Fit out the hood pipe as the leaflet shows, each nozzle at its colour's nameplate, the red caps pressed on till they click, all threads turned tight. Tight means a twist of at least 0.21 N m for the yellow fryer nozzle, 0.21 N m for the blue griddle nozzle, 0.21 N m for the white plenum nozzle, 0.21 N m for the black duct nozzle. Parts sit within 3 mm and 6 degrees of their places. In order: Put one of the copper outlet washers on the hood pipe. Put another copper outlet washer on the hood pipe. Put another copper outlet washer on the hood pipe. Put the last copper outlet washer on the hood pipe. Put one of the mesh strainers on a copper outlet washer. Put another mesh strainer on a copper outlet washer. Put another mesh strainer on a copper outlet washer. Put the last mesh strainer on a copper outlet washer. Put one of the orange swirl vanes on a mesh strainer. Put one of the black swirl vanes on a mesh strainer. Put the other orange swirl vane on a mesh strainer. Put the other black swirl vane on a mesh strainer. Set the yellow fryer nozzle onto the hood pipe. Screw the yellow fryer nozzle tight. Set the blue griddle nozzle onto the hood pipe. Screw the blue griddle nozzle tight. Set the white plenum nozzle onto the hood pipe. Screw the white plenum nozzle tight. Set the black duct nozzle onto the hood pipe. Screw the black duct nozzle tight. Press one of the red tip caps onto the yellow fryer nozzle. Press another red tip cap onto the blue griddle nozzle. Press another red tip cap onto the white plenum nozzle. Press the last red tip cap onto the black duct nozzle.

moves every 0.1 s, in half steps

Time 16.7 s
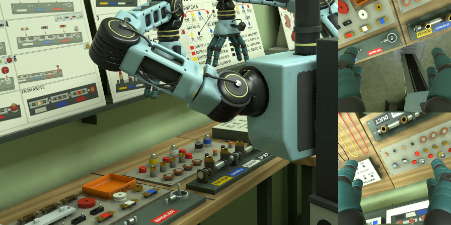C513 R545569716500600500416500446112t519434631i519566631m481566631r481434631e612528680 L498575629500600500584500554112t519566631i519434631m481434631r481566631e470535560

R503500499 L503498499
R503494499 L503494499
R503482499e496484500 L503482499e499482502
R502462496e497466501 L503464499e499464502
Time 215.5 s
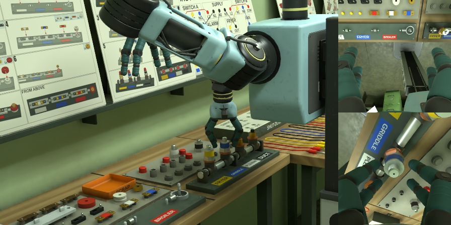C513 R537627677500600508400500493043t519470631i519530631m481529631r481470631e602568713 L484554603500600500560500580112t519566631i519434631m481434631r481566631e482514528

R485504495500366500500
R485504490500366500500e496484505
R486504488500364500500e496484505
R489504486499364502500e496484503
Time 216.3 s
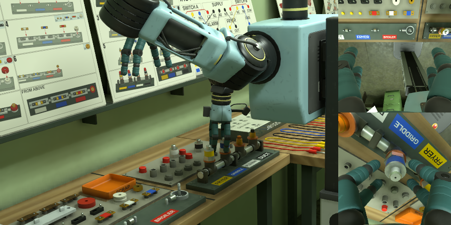C513 R533629672492600500503500400043t519470631i519530631m481529631r481470631e600563714 L484554603500600500560500580112t519566631i519434631m481434631r481566631e482514528

R507502481500364500500
R511502481500366500500
R514502485499366502500
R515500487500366500500
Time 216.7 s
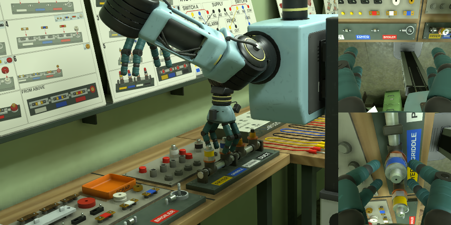C513 R534630669495600493581500441043t519470631i519530631m481529631r481470631e600561714 L484554603500600500560500580112t519566631i519434631m481434631r481566631e482514528

R516500490500390500500
R510500494500432500500
hold
hold
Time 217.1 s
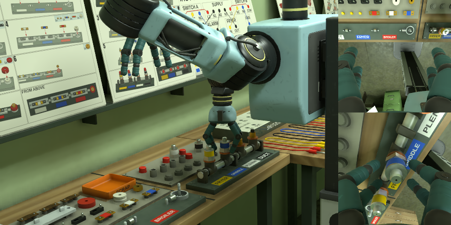C513 R536630668498600492597500477043t519470631i519530631m481529631r481470631e599561714 L484554603500600500560500580112t519566631i519434631m481434631r481566631e482514528

hold
hold
Rt500506500i500493500m500494500r500506500
Rt500512500i500487500m500488500r500512500
Rt500512500i500487500m500488500r500512500
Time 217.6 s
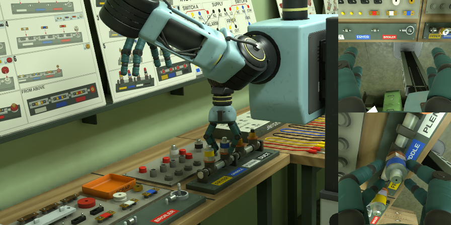C513 R536630668498600492597500477029t519478631i519523632m481522631r481477631e599561714 L484554603500600500560500580112t519566631i519434631m481434631r481566631e482514528

Rt500505500i500499500m500495500r500510500
Rt500500499m500495500r500505500
Rt500506498i500488496m500493498r500506498
Rt500516494i500473489m500479491r500518491
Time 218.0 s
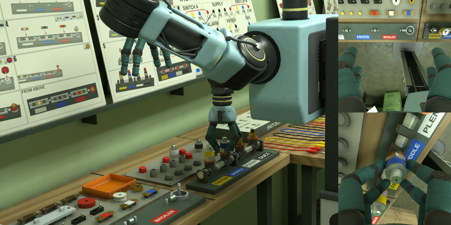C513 R536630668498600492597500477026t519481631i519523632m481514630r481486630e599561714 L484554603500600500560500580112t519566631i519434631m481434631r481566631e482514528

R503498499500504500500t500523490i500461481m500470483r500529483
R500498500500516500500t500525488i500459477m500473482r500527483
R497498501500536500500t500523489i500461479m500480487r500519488
R491498505500572500500t500523490i500463481m500482489r500518490e500500500
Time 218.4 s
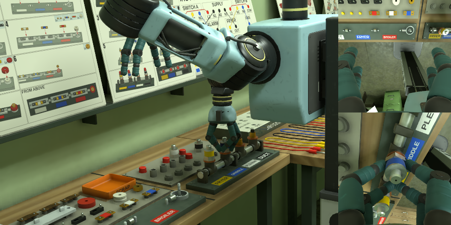C513 R535630668497600492593500464023t519482630i519521631m481505626r481495626e599561714 L484554603500600500560500580112t519566631i519434631m481434631r481566631e482514528

R489498508502606501500t500522490i500464481m500483490r500517490e502500501
R488498512502628501500i500464482
R490498515500636500500t500521491r500516490
R494498517500638500500i500465483m500484491r500516491
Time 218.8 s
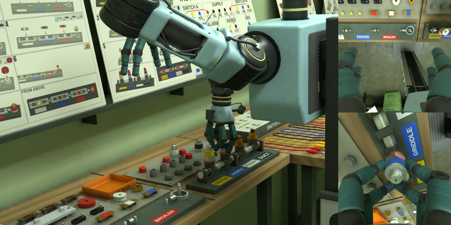C513 R533630671493600496544500410024t519482630i519522632m481505626r481495626e600562714 L484554603500600500560500580112t519566631i519434631m481434631r481566631e482514528

R496498518500638500500
R500498518502638501500
R505498518500638500500
R507498517500638500500e502512496
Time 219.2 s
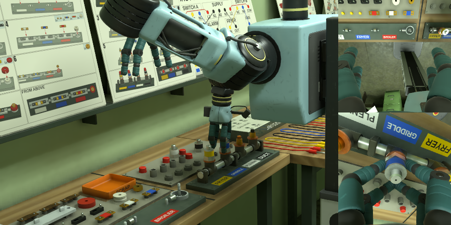C513 R533630674492600503463500407024t519482630i519522632m481505626r481495626e601565713 L484554603500600500560500580112t519566631i519434631m481434631r481566631e482514528

R510498516500638500500e502512496
R514498513502638501500t500520491i500466483m500485491r500515491e499508497
R515498510502638501500
R517498506500638500500r500515492
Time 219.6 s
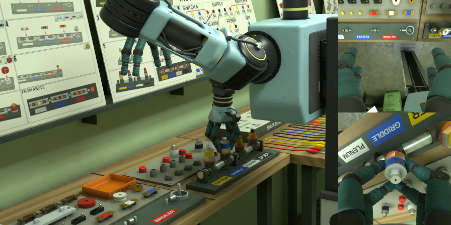C513 R536630676497600508407500464024t519481630i519521631m481505626r481495626e602567713 L484554603500600500560500580112t519566631i519434631m481434631r481566631e482514528

R519498503500638500500r500515491
R519498498500638500500
R518498495500636500500t500522491i500466483m500484490r500516491
R517498493500626500500
